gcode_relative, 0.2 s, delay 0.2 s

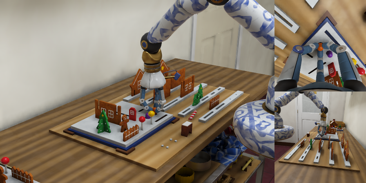R 511 -70 838, -7 -4 -100, 15 99 -5, 11, tips 0 -13 146, 12 7 145, -12 7 145. Camera 314 1274 1397, 18 -92 -34, -98 -20 1

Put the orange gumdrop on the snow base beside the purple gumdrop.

G91 G1 X1.3 Y0.3 Z-2.8 A0.0 B0.0 C0.0 S0.0
